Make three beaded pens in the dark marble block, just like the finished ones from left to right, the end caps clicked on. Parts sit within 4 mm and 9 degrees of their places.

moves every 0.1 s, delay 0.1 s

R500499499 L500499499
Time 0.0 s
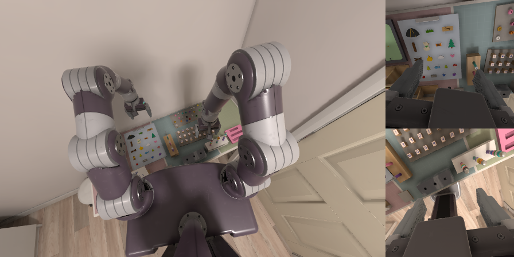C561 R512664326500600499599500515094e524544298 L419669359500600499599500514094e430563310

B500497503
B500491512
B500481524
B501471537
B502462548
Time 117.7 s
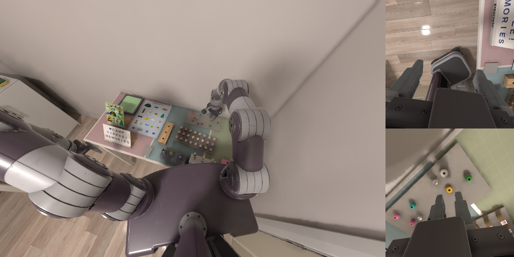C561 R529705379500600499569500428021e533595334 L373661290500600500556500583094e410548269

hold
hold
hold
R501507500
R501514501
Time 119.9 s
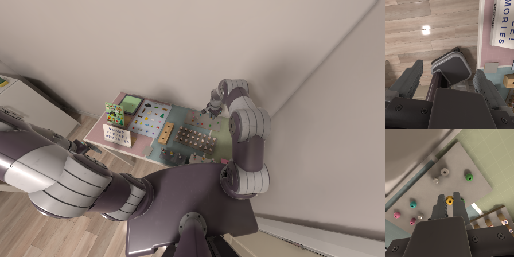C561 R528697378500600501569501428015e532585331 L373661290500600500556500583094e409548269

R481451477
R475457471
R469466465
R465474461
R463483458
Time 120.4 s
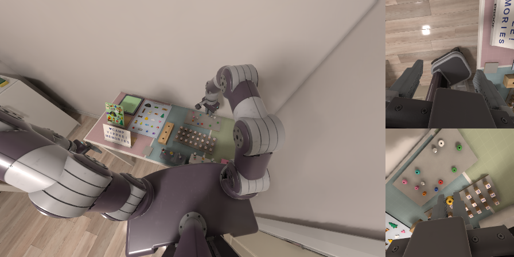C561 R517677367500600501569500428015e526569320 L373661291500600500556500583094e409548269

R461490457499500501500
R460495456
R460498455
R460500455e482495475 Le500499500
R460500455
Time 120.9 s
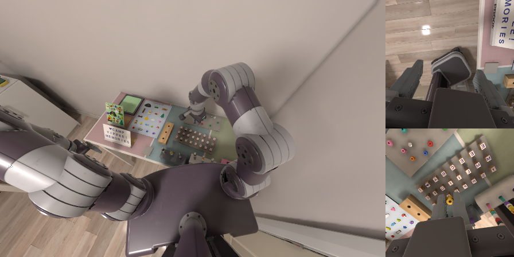C561 R496672343501600501569500428015e515560304 L373661291500600500556500583094e410548270

R460500455
R460500455
R461500455
R461500456499500502500
R465500460
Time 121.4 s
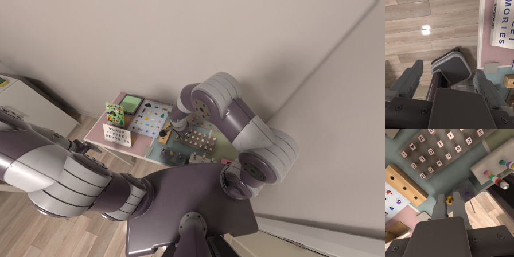C561 R475672321501600501569500428014e505558292 L373661291500600500556500583094e410548270

R471501466
R481505478
R491508489
R497507496
hold
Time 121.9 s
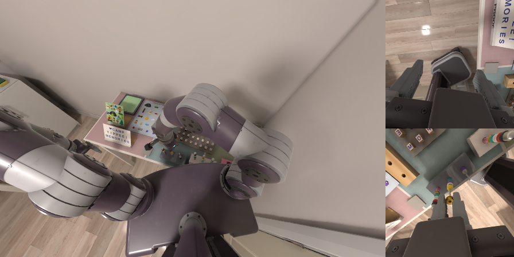C561 R465674309500600500569500428014e500560288 L373661291500600500556500583094e410548270

hold
hold
R501500499
R500502499
R500504499
R500505499
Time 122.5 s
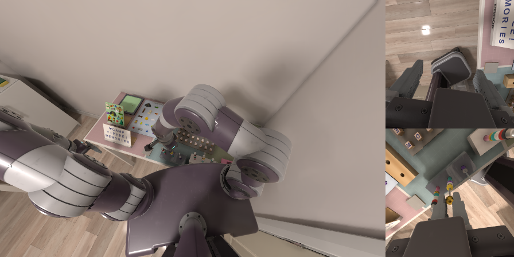C561 R464675309500600500569500428014e499560288 L373661291500600500556500583094e410548270

R501505499
R501505499
R501505500
R501505500
R501505500
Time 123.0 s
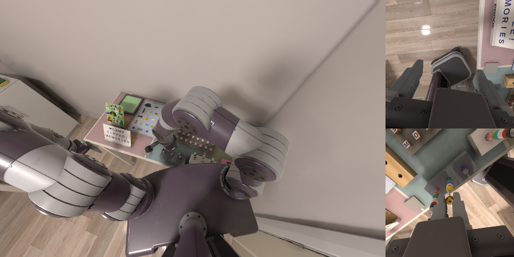C561 R464678309500600500569500428014e497563289 L373661291500600500556500583094e410548270

R501503499
hold
hold
hold
R501511499
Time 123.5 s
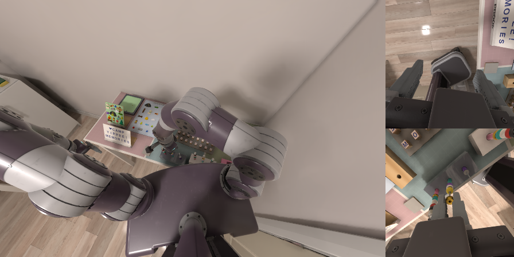C561 R464679309500600500569500428014e497563289 L373661291500600500556500583094e410548270

R501521499
R501519499
R500508500500500501510
R501502500500500500507
hold
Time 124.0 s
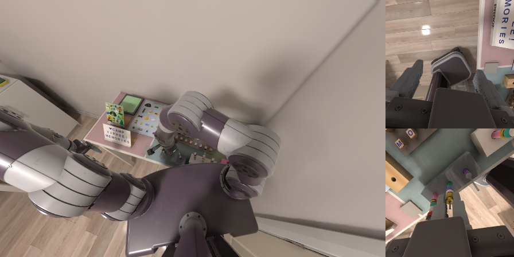C561 R464686308500600500569500428021e494568291 L373661291500600500556500583094e410548270

hold
R501497499
R501491499
R501481500
R501466500
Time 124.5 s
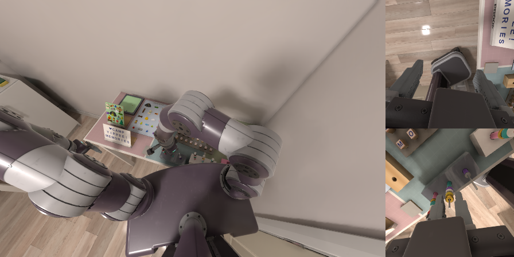C561 R464683308500600500569500428021e495566290 L373661291500600500556500583094e410548270

R503456503
R510463518
R517477535500500500497
R521490547
R523497552
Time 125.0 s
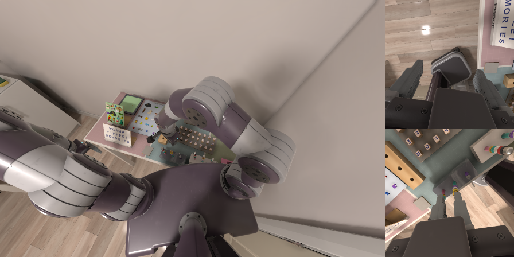C561 R468668318499600500569500428018e503557291 L373661291500600500556500583094e410548270

R524500552
R524500551501500499500
R524500551
R525501551
R524505551
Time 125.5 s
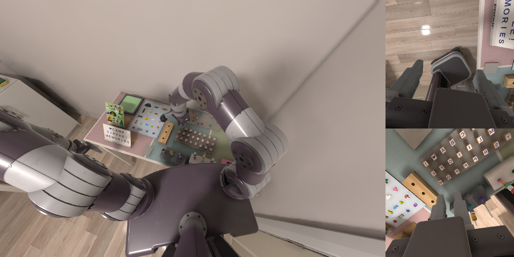C561 R480668347499600499569500428018e509562307 L373661291500600500556500583094e410548270

R523509551
R523516548
R522524545
R519533539
R516540533
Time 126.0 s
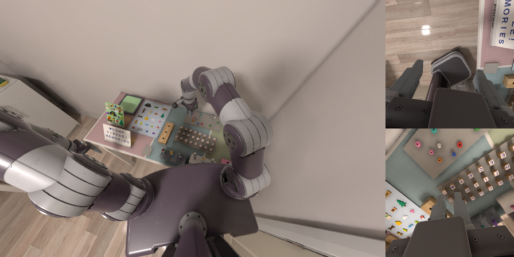C561 R490676369499600499569500428018e512572320 L373661291500600500556500583094e410548269

R513546525
R510549518
R506547510
R504540505
R502528501
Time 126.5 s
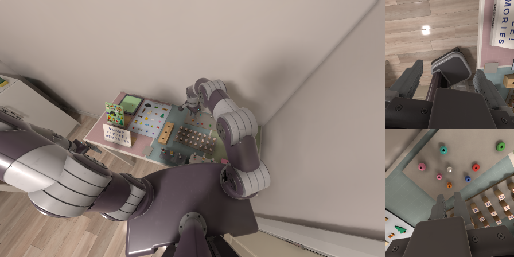C561 R494701379500600499569500428018e512596332 L373661290500600500556500583094e410548269

R501517500
R501508500501500500500
hold
hold
hold
R501506499
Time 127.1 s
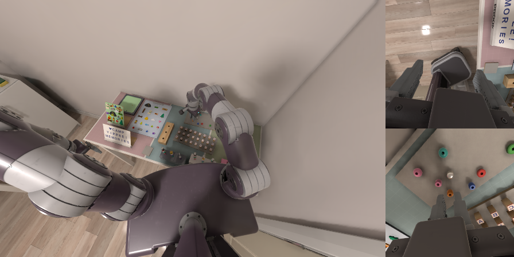C561 R494706379500600500569500428018e512600333 L373661291500600500556500583094e410548269

R500513499
R500516499
R501514499
R502510499
R501505499
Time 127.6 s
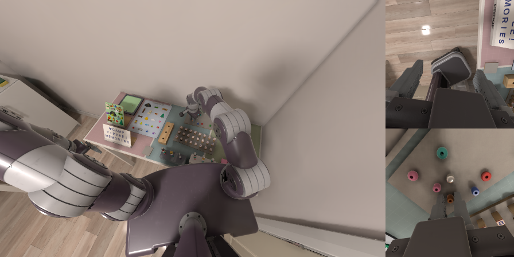C561 R494713379500600500569500428018e512606334 L373661290500600500556500583094e410548269

hold
hold
R501499499500500500482
hold
hold
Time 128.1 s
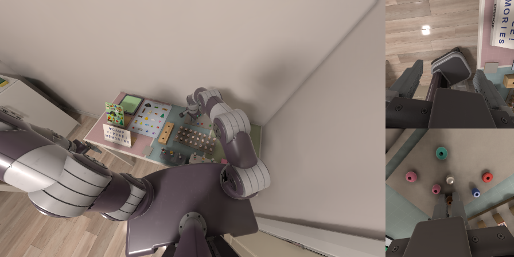C561 R494713379500600500569500428011e512606334 L373661291500600500556500583094e410548269

hold
R501498499
R501491499
R501481499
R500466498
R499454495
R497447489
